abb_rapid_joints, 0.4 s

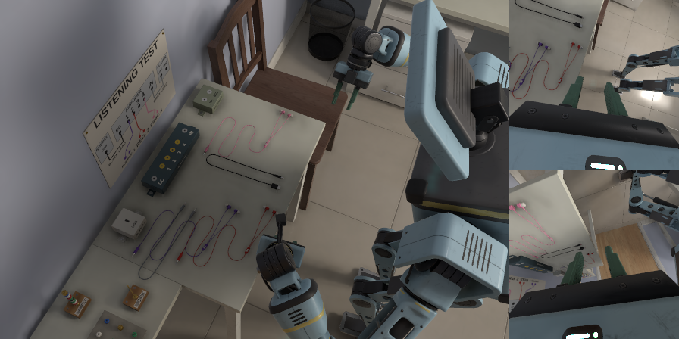R joints 42 54 -11 121 93 -93 136, 399 -262 192, 4 58 -81, -100 8 1, 40. L joints 43 55 -12 122 93 -91 138, 399 257 196, 5 -58 -81, -100 -9 0, 40. Torso joints 451. Base. Camera 314 749 1400, 18 -48 -86, -92 -38 2
T_ROB_R: MoveAbsJ [41.7,54.4,-10.7,120.6,93.2,-92.6,136.4], vmax, fine, tool0;
T_ROB_R: g_MoveTo 40.0;
T_ROB_L: MoveAbsJ [42.6,55.0,-11.7,121.6,93.1,-91.4,137.9], vmax, fine, tool0;
T_ROB_L: g_MoveTo 40.1;
Set_torso [451.3];
Set_base [0.0,0.0,0.0];

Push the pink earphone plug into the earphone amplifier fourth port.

T_ROB_R: MoveAbsJ [42.7,53.9,-11.6,120.0,92.7,-92.9,136.5], vmax, fine, tool0;
T_ROB_L: MoveAbsJ [42.9,54.7,-11.9,120.6,93.0,-91.5,137.1], vmax, fine, tool0;
Set_base [6.8,3.4,0.4];
